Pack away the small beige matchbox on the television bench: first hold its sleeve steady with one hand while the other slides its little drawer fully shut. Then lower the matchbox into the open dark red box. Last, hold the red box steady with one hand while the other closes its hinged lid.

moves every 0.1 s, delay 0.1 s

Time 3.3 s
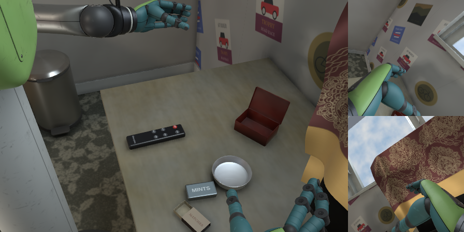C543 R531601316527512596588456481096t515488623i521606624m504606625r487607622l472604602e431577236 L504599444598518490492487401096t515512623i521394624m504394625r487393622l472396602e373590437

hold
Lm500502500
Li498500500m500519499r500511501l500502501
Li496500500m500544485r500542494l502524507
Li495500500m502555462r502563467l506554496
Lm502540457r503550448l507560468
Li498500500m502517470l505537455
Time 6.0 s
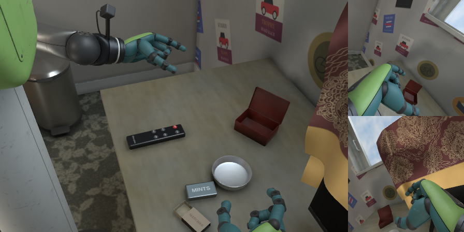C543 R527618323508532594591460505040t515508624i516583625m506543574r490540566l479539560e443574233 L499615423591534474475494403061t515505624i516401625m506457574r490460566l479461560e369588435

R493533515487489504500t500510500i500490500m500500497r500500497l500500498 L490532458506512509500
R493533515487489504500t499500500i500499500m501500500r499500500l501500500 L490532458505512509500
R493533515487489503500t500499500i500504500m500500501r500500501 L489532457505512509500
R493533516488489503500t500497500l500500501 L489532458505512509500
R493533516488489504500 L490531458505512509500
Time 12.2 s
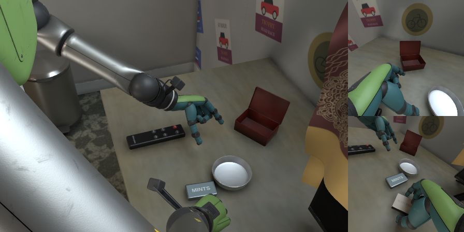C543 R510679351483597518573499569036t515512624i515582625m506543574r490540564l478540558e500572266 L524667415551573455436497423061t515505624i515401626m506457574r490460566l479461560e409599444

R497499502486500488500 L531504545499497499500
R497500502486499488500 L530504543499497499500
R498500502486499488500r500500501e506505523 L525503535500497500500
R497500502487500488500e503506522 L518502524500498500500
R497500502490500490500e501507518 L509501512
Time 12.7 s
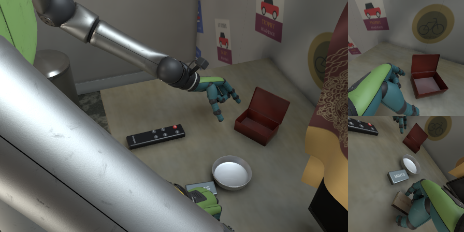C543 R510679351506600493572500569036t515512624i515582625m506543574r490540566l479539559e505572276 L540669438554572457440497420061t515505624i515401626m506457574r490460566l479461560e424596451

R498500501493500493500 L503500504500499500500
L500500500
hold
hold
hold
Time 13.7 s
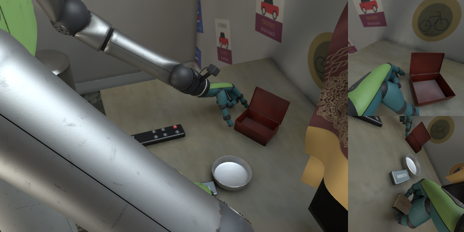C543 R511680352517597483573499569028t515516624i515576625m506543574r490540566l479540559e505575283 L547677438555572457441497420061t515505624i515401626m506457574r490460566l479461560e432598444

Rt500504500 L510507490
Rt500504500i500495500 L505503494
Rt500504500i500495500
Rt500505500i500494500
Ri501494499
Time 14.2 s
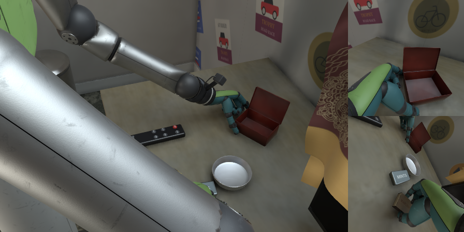C543 R511680353517597483573499569022t515521625i514573626m506543574r490540566l479540559e505575283 L551680435555572458441498419061t515505624i515401626m506457574r490460566l479461560e438600435

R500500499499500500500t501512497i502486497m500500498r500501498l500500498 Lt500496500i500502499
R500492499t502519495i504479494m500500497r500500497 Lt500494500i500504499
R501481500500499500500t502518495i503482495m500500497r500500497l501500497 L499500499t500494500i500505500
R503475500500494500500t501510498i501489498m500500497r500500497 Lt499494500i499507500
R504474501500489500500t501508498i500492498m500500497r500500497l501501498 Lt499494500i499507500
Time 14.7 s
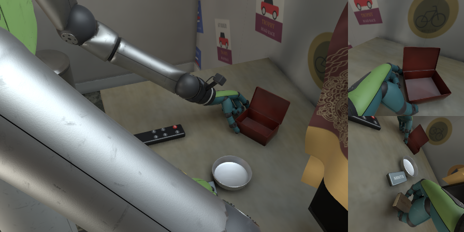C543 R511674352517597483572500570020t515522624i516571625m506543571r490540563l479540557e506573281 L550680434555572458441498419053t515499624i516405625m506457574r490460566l479461560e438600435

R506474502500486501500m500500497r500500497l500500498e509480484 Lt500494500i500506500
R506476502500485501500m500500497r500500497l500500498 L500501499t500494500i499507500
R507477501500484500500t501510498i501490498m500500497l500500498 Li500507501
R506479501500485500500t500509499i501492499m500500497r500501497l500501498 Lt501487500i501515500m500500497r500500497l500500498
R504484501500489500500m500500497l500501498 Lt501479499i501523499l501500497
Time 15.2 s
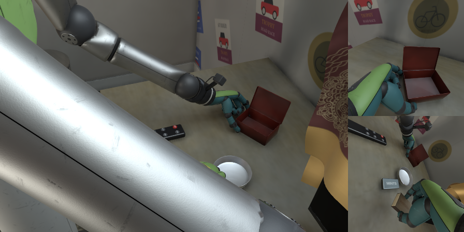C543 R514661353521597488550500587021t515521624i515571625m506543566r490540559l479540553e512562274 L551679434555572458441498419046t515494624i515410625m506457574r490460566l479461560e438600435

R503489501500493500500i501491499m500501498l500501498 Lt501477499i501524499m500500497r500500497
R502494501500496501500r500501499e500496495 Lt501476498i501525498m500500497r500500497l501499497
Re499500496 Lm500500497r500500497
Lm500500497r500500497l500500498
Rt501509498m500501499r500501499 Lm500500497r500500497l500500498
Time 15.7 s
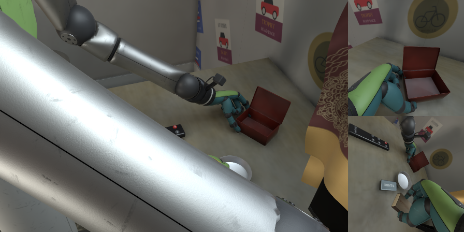C543 R515657354522597490542500591021t515522624i515571625m506544563r490541557l478541551e514557271 L551680434555572458441498419044t515493624i516412625m506457569r490460561l479460555e438600435

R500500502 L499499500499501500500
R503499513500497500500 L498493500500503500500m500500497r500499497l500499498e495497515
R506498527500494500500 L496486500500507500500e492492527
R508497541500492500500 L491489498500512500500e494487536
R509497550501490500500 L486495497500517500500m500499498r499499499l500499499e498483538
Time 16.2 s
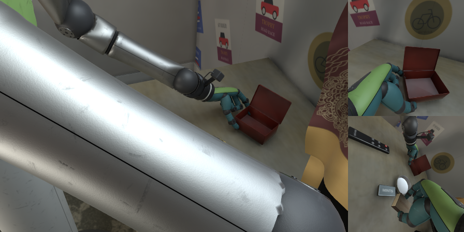C543 R517657362522597491536501593022t515522624i515572626m506545563r490542556l478541551e516556276 L549676434552572454435498424044t515493624i515412625m506457565r490459557l479459552e436598441

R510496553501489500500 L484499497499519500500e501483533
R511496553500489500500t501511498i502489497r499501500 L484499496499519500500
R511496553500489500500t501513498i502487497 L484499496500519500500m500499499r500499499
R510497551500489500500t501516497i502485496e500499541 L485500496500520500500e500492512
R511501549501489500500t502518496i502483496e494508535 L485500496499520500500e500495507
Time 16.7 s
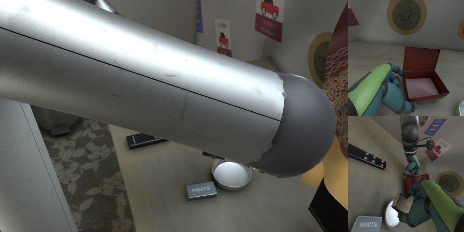C543 R523655390524597496516501599021t515522624i515571625m506545563r490543556l478541551e521553302 L539676431533572439413498450044t515493624i515412625m506455563r490458556l478458551e435591456

R510508544501489500500t502520495i502481495e490512534 L485500496499519501500e501497505
R510514536501491500500t502521495i502480495e488513533 L485500496500518500500e502497504
R509519528500492500500e487512531 L487502496500516500500
R508520521500493500500e487510530 L491508497500511500500
R507517517501495499500 L496513498
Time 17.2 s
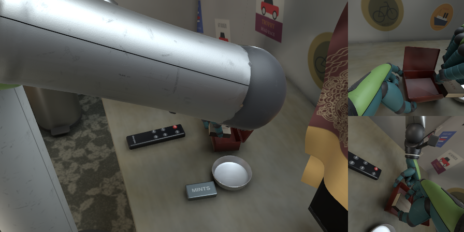C543 R528661410524597499499501600020t515523624i514571625m506545563r490543556l478541551e516558321 L531677428512572432402497481045t515493624i515412625m506455562r490458556l478458551e436589459

R505509509 L499510499500502500500
R502503503t501517496i503483496
R501500500500500500500t501515496i503485496
Rt500508498i501492498r500501499
hold
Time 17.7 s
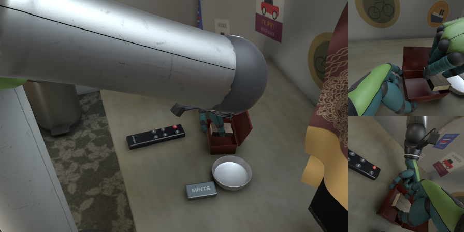C543 R530665414524597501495500600021t515522624i515571625m506545563r490543556l478541551e513559329 L530680428510572431401498484045t515493624i515412625m506455562r490458556l478458551e438591455

R500501501
R501505508500500498500
R502509514500499497500e487512513
R501515511i502491499
R501519505500500499500t501508499i502492499
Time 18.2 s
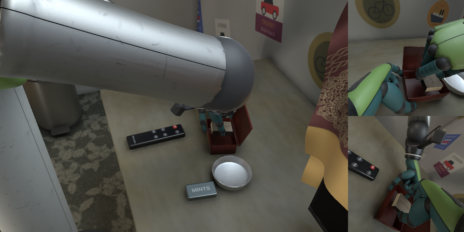C543 R530667418526596501495500600022t515522624i514571625m506545563r490544556l478541551e510561332 L530680428510572431401498484045t515493624i515412625m506455562r490458556l478458551e438591455

R501520501
R501519500
R501516500501500499500
R500511501t501509498i501491498
R501506500i500492498
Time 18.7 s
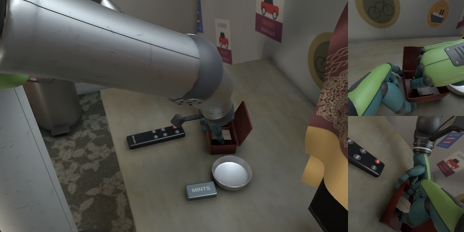C543 R530677418528596502495500600022t515522624i516572625m506545563r490544556l478541551e502566341 L530680428510572431401498484045t515493624i515412625m506455562r490458556l478458551e438591455

hold
Rt501511498i501491498
Rt501513498i502489498
Rt501511498i501491498
R499500499t500504500i500497500
R500499499t500499500i500501500
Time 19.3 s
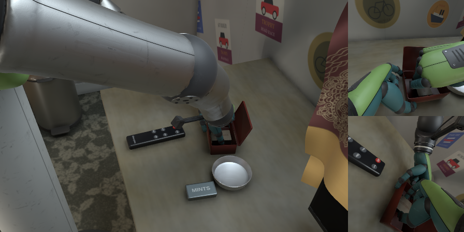C543 R531678419528596502495499600022t515521624i515571625m506545563r490544556l478541551e500567343 L530680428510572431401498484045t514493624i515412625m506455562r490458556l478458551e438591455

R500499499t500498500i500501500
Rt500498500i500501500
Rt500498500i500502500
R500499500t500497500i500503500
R500497500500500502500t500498500m500500501r500499501l500500501
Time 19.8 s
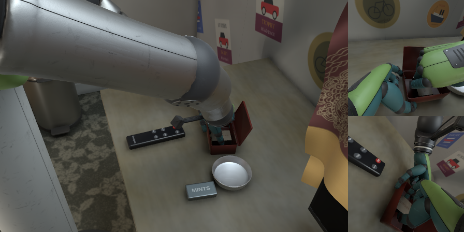C543 R531677418528596502495500600026t515518624i515573625m506545563r490544556l478541551e501567342 L530680428510572431401498484045t514493624i515412625m506455562r490458556l478458551e438591455

R500494498500500503500i500502500m500499505r500498503l500500503
R499485498499500501500i500502500m500498507r500496505l500499503e516487489
R500475497499500497500t500499500m500498508r500498506l501498505e524486476
R504466499501500492500m500500506l501499503e525490467
R511463501501500488500m500500504r500500502l500500503e518497465
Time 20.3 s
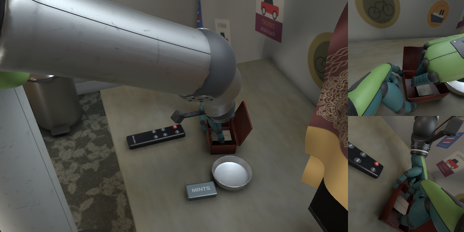C543 R530671417527596501495501600028t515516624i515577625m506543570r490540561l478540555e507562338 L530680428510572431401498484045t515493624i515412625m506455562r490458556l478458551e438591455

R517466500501499486500r500500502l500500502e511503469
R522469500501499486500m500500501r500500502e508502476
R526475500500500488500r500500502e505499487
R528483500500500490500r500500502l501500501e504496495
R529493500500500493500
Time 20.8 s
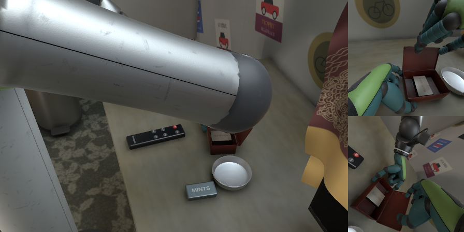C543 R541653418549587503495500600029t515516624i515577625m506543574r490540565l478540558e514561324 L530680428510572431401498484045t515493624i515412625m506455562r490458556l478458551e438591455

R528502501501500496500
R520510502l500499501e491511507
R511514501e488516506
R500514500e488517501
R491510500e490517495
